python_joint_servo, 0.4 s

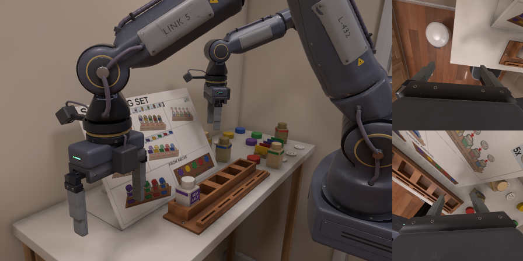R joints -15 49 19 80 -35 68 2, 507 -6 169, 0 0 -100, 70 -71 0, 66. L joints 8 28 -42 87 4 57 -46, 398 515 158, 0 0 -100, 0 -100 0, 110. Torso joints 579. Base. Camera 59 808 427, 51 -81 -29, -84 -54 3
right.servo_j([-0.254, 0.853, 0.339, 1.396, -0.606, 1.182, 0.036])
right.gripper.move(0.066)
left.servo_j([0.148, 0.484, -0.725, 1.525, 0.078, 0.991, -0.808])
left.gripper.move(0.110)
torso.move(0.579)
base.move(0.000, 0.000, 0.000)

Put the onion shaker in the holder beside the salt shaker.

right.servo_j([-0.091, 0.897, 0.371, 1.210, -0.645, 1.276, -0.435])
